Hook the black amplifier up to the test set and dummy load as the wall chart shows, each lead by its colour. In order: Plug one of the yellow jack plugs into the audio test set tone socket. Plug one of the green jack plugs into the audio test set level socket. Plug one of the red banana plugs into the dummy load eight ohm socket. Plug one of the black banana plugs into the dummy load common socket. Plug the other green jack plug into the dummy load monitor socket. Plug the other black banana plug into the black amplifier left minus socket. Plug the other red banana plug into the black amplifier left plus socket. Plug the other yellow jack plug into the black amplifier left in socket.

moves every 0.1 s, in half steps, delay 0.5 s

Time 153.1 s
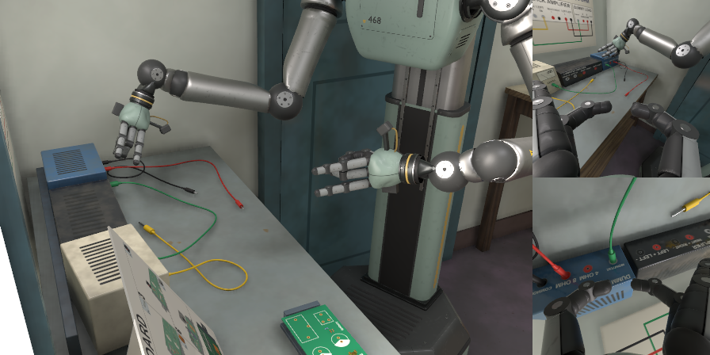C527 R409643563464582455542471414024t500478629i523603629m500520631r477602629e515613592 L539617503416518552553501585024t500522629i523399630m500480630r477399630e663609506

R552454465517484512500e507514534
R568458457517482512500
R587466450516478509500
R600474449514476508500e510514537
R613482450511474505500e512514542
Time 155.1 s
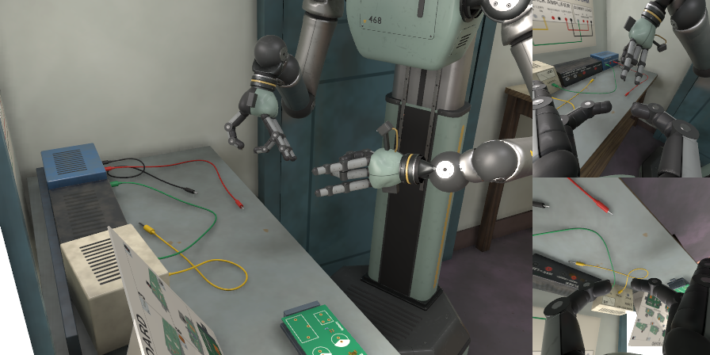C527 R492625536479591465592507461024t500478629i523603629m500520631r477602629e526625626 L540617503416518552553501585024t500522629i523399630m500480630r477399630e663609506

hold
hold
R498500504
hold
hold
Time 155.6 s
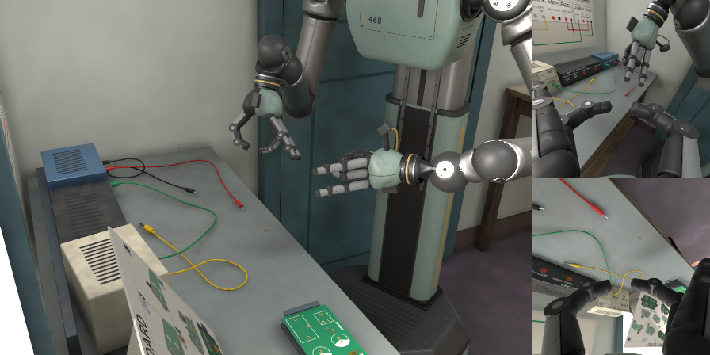C527 R494625537480591465592505462024t500478629i523603629m500520631r477602629e527625626 L540617503416518552553501585024t500522629i523399630m500480630r477399630e663609506

hold
B500501497
B500503491
B500506483
B501508475
B501511467
B502513460
B502516452
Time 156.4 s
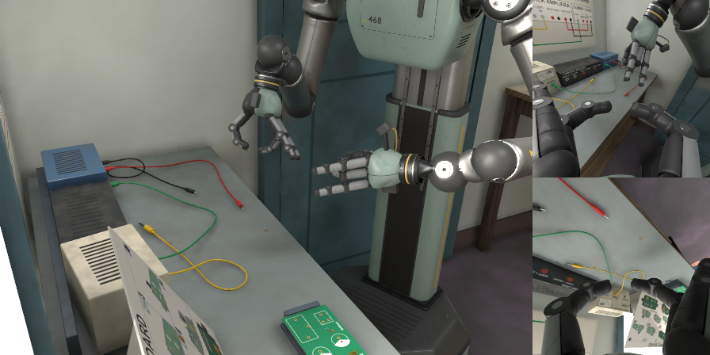C527 R494626537480591465592505462024t500478629i523603629m500520631r477602629e527625626 L539617504417518552553501585024t500522629i523399630m500480630r477399630e663609506

B502518445
B502519440
B503521435
B503523430
B503524426
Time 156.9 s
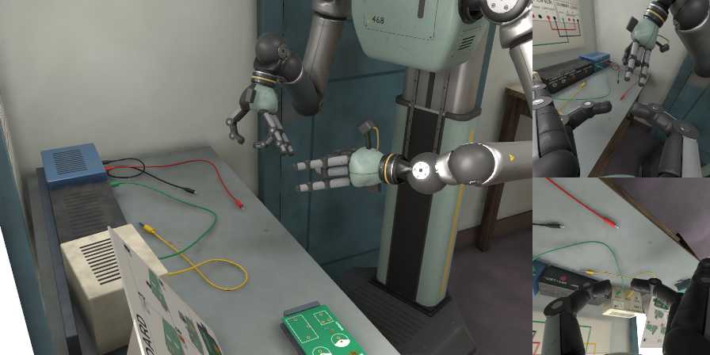C527 R490626548475591468586505449024t500478629i523603629m500520631r477602629e536625631 L530617508425518564565501576024t500522629i523399630m500480630r477399630e652609493

B503525424
B503526421
B504526419
B504526419
B504526419
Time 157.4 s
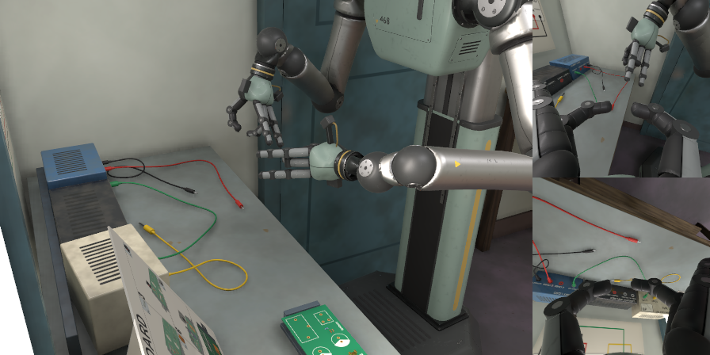C527 R487626566469591474572505431024t500478629i523603629m500520631r477602629e549625637 L517617519441518579580501560024t500522629i523399630m500480630r477399630e636609478

B504526418
B503525422
B503525424
B503524427
B503523431
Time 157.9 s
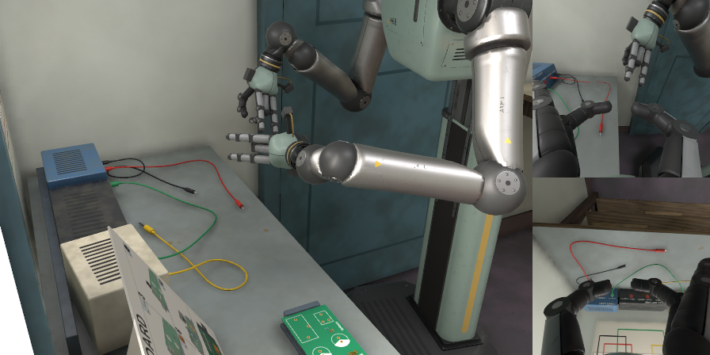C527 R491626594462591486545505411024t500478629i523603629m500520631r477602629e574625639 L503617539471518594596501529024t500522629i523399630m500480630r477399630e598609460

B503521436
B502519442
B502516449
B502515454
B501512462
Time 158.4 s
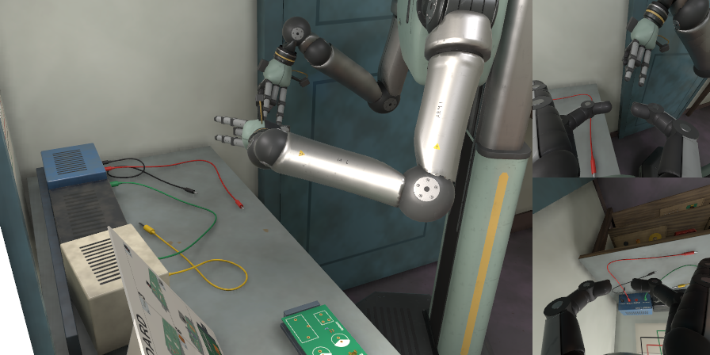C527 R500625613460591497520505402024t500478629i523603629m500520631r477602629e591625636 L498617556496518598600501504024t500522629i523399630m500480630r477399630e572609456

B501510469
B501507477
B500505485
hold
hold
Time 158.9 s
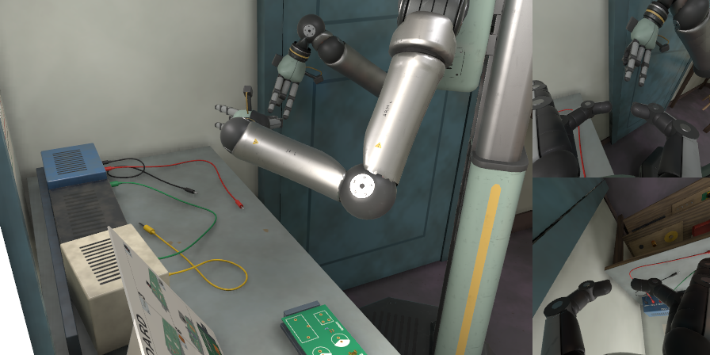C527 R510625626460591505500505400024t500478629i523603629m500520631r477602629e604625630 L497617571516518597599501483024t500522629i523399630m500480630r477399630e548609458

hold
hold
hold
hold
hold
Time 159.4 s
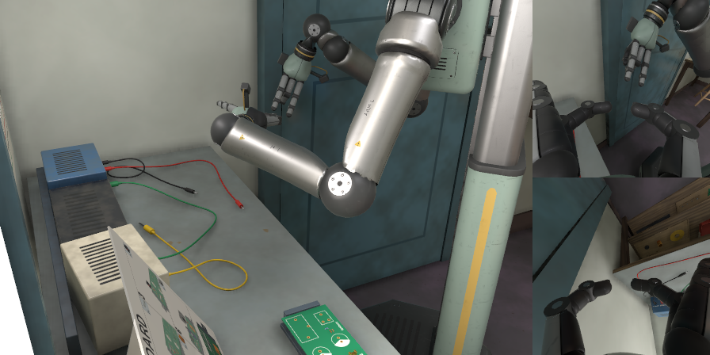C527 R514625629460591507494505400024t500478629i523603629m500520631r477602629e609625627 L497617575522518596597501477024t500522629i523399630m500480630r477399630e539609460

L498498504500498504500
L491500511500494511500
L480500522499490517500
L468498530501486524500
L457494536499482532500e502516527
L448494536497478538500e504518532
L438490539495474542500e505520535
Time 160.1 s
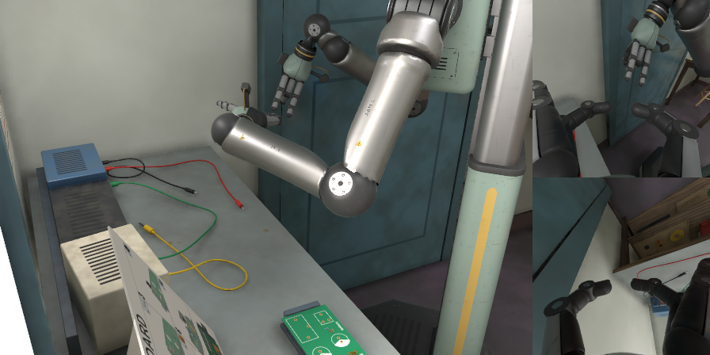C527 R514625629460591507494505400024t500478629i523603629m500520631r477602629e609625627 L496617576521518596598503479024t500522629i523399630m500480630r477399630e540609460

L430486537492470544500e505520539
L423480533488464545500e507520544
L420476525484462543500e510520548
L419474516481460540500e510522552
L424476505477458534500e510520554
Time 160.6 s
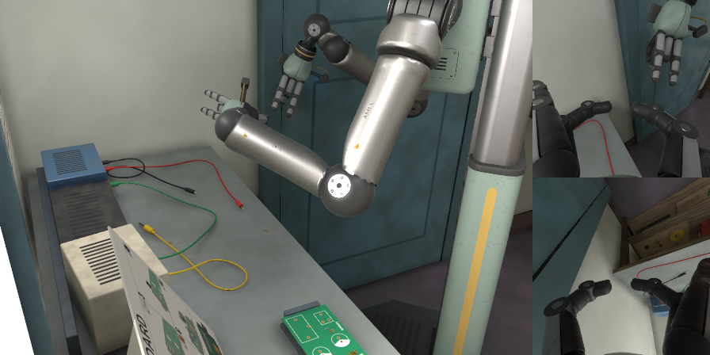C527 R514625629460591507494505400024t500478629i523603629m500520631r477602629e609625627 L484617585499522597595531494024t500522629i523399630m500480630r477399630e540613467

L431478493471458527500e511518557
L442482482467460521500e512516559
L458488476467466512500e512514559
L472494473464470502500e511512561
L484504467464474493500e511510561
